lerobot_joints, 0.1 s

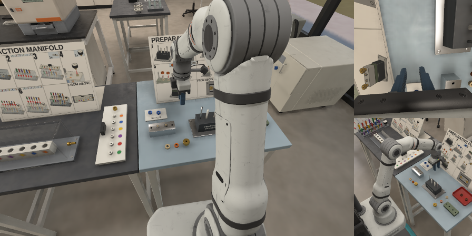R joints -5 20 104 -1 55 -87, 560 40 923, 0 -2 -100, -100 -4 0, 28. Torso joints 393. Camera 2 139 1423, 67 -9 -74, -14 -99 0
{"j1.pos": -5.0, "j2.pos": 20.4, "j3.pos": 104.1, "j4.pos": -1.1, "j5.pos": 55.4, "j6.pos": -86.5, "grip.pos": 25, "t1.pos": 393.3}

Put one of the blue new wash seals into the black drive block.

{"j1.pos": -10.8, "j2.pos": 21.6, "j3.pos": 103.8, "j4.pos": -0.7, "j5.pos": 54.7, "j6.pos": -80.9, "grip.pos": 25, "t1.pos": 393.3}
